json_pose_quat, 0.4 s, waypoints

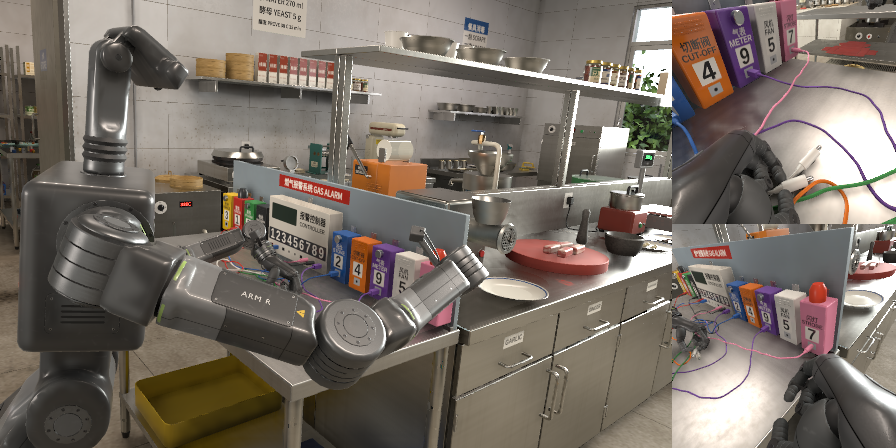R 576 14 133, -48 47 -74, 71 71 -1, 10, tips 18 29 106, 17 65 108, 7 43 74, -10 40 66, -21 40 59. L 432 421 -2, -14 -48 -87, -96 29 0, 2, tips 18 -34 105, 18 -57 108, 7 -43 74, -10 -40 65, -21 -39 59. Base. Camera 99 -905 526, 33 92 -21, 94 -32 6
{"right": {"position": [0.576, 0.014, 0.133], "rotation": [0.332, -0.359, -0.862, -0.134], "gripper": 0.010, "thumb": [0.018, 0.029, 0.106], "index": [0.017, 0.065, 0.108], "middle": [0.007, 0.043, 0.074], "ring": [-0.010, 0.040, 0.066], "little": [-0.021, 0.040, 0.059]}, "left": {"position": [0.432, 0.421, -0.002], "rotation": [0.208, 0.576, -0.775, 0.154], "gripper": 0.002, "thumb": [0.018, -0.034, 0.105], "index": [0.018, -0.057, 0.108], "middle": [0.007, -0.043, 0.074], "ring": [-0.010, -0.040, 0.065], "little": [-0.021, -0.039, 0.059]}, "base": [0.000, 0.000, 0.000]}

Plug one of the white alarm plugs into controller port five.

{"right": {"thumb": [0.016, 0.028, 0.107], "middle": [0.007, 0.044, 0.073]}, "left": {"position": [0.431, 0.419, 0.009], "rotation": [0.210, 0.575, -0.775, 0.154], "gripper": 0.000, "thumb": [0.020, -0.053, 0.095], "index": [0.022, -0.039, 0.096], "middle": [0.007, -0.044, 0.069], "ring": [-0.010, -0.040, 0.060], "little": [-0.020, -0.040, 0.055]}}
